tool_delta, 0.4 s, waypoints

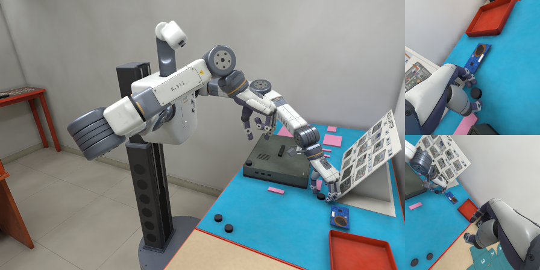R 137 292 626, 0 100 0, 99 0 -13, 15, tips 15 25 125, 15 68 125, 6 43 74, -10 41 66, -22 39 60. L 410 613 771, 0 100 0, -55 0 84, 39, tips 15 -20 124, 24 -73 125, 7 -74 125, -10 -40 66, -21 -39 60. Base. Camera 628, -2 41 91, 100 5 0

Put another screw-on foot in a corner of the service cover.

R500500499t500501500i500500500m500500500r500500500l500500500 L500500500500500501488t499494500i500509500m500507500r500500499l500500500 B500500500
